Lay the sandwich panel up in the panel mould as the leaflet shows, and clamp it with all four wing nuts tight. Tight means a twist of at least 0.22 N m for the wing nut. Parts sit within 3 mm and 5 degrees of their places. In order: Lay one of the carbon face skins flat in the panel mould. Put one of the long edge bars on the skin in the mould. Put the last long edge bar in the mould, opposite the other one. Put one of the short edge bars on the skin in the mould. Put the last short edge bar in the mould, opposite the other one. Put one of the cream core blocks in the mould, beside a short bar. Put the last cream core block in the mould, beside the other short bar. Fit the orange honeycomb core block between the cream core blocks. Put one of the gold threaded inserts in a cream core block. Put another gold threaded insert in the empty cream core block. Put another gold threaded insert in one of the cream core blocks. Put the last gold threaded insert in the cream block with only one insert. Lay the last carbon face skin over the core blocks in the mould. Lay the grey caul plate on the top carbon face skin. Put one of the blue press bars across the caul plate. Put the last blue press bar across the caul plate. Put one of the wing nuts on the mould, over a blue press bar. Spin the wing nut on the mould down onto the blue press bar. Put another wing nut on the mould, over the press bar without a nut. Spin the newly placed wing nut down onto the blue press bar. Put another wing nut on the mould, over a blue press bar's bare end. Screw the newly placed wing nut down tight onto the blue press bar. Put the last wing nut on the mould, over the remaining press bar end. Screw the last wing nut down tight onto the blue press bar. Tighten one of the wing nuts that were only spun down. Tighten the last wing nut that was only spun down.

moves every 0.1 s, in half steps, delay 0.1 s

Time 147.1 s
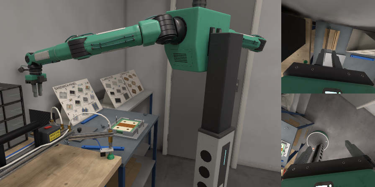C514 R629533652500600500593500536110e712500613 L349583530499600500532500595024e430511485

hold
hold
L504498500
hold
hold
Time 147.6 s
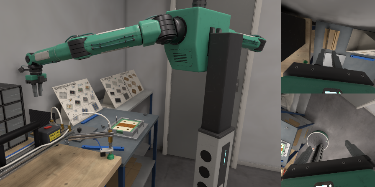C514 R629533652500600500593500536110e712500613 L349583530499600500532500595024e430511485

hold
hold
L509524496
L515550490
L519572486501500498500
L518578487
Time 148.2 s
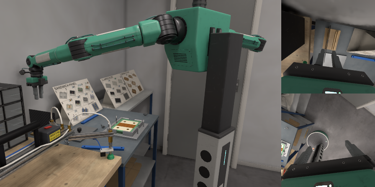C514 R629533652500600500593500536110e712500613 L351588529499600500532500595024e431514484

L515580490
L509570496
L505552498
L503534499
L501516498
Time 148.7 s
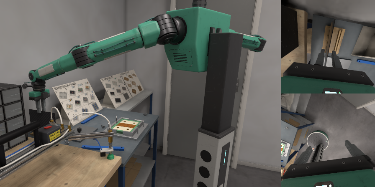C514 R629533652500600500593500536110e712500613 L353608528500600501531499595024e433523491

L503504499
hold
L502498496500500500476
hold
hold
